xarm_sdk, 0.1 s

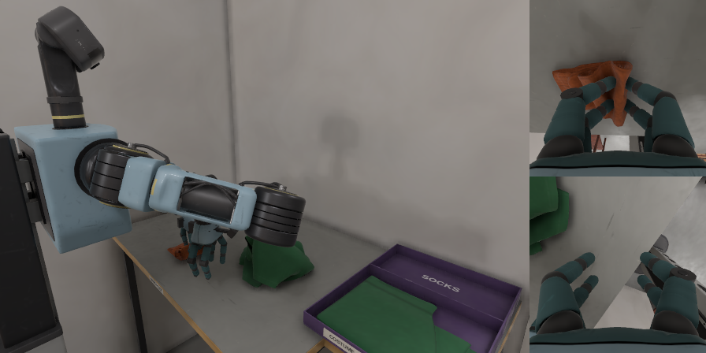R 289 -140 116, 0 1 -100, -91 -42 0, 59, tips 19 -38 131, 19 37 131, -19 37 131, -19 -37 131. L 379 107 44, 1 8 -100, -12 -99 -8, 5, tips 18 13 129, 19 -9 129, -19 -11 130, -19 13 130. Base. Camera -105 -785 574, 66 70 -27, 72 -69 -3
right.set_servo_cartesian([288.7, -139.7, 115.5, -179.8, 0.2, -65.2])
right.set_gripper_position(447)
right.move_thumb(18.8, -37.5, 131.0)
right.move_index(18.6, 37.3, 131.2)
right.move_middle(-18.6, 37.4, 131.0)
right.move_ring(-18.6, -37.4, 131.1)
left.set_servo_cartesian([378.9, 106.5, 43.9, -175.6, -0.1, -6.9])
left.set_gripper_position(40)
left.move_thumb(18.1, 12.6, 129.1)
left.move_index(18.6, -8.8, 128.7)
left.move_middle(-18.6, -11.2, 129.6)
left.move_ring(-18.6, 12.5, 129.9)
base.move(0.0, 0.0, 0.0)

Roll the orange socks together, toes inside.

right.set_servo_cartesian([288.4, -139.6, 115.6, -179.8, 0.2, -65.2])
right.set_gripper_position(451)
right.move_thumb(18.8, -37.4, 131.1)
right.move_index(18.6, 37.7, 131.2)
right.move_middle(-18.6, 37.5, 131.1)
right.move_ring(-18.6, -37.1, 131.1)
left.set_servo_cartesian([375.0, 78.8, 48.3, -183.8, 0.2, -6.0])
left.set_gripper_position(0)
left.move_thumb(18.2, 2.2, 124.7)
left.move_index(18.6, 7.2, 120.8)
left.move_middle(-18.6, 7.5, 120.8)
left.move_ring(-18.6, -6.6, 120.8)
base.move(0.0, 0.1, 0.0)
